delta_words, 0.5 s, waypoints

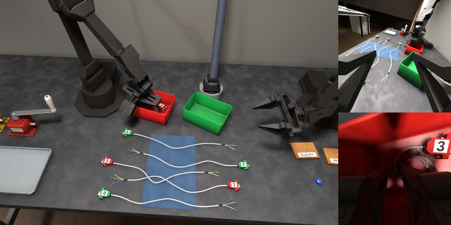R -99 739 676, -1 97 24, 87 13 -47, 18. L 292 602 500, -99 14 -6, -8 -16 98, 66. Camera 1561, 0 76 65, 100 -1 0

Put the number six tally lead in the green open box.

R right 3 up 33 near 10 tipaway 2 cw 8 tipright 2 open 10 L right 0 tipaway 0
